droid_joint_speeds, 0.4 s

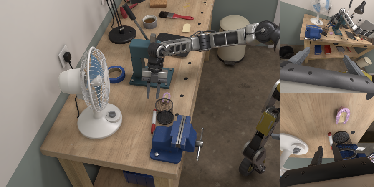R joints 41 59 -15 80 -108 89 -44, 521 -449 95, 40 22 -89, -69 71 -13, 30. L joints 45 48 -24 127 -81 69 -7, 379 72 240, 19 -87 -45, -95 -27 13, 110. Torso joints 414. Camera 1112 341 1147, -38 -58 -72, -76 64 -11

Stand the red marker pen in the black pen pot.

[-0.11, -0.01, -0.01, -0.01, -0.01, -0.12, -0.03, 0.73, 0.00, 0.00, 0.00, 0.00, 0.00, 0.00, 0.00, 0.00, 0.000]
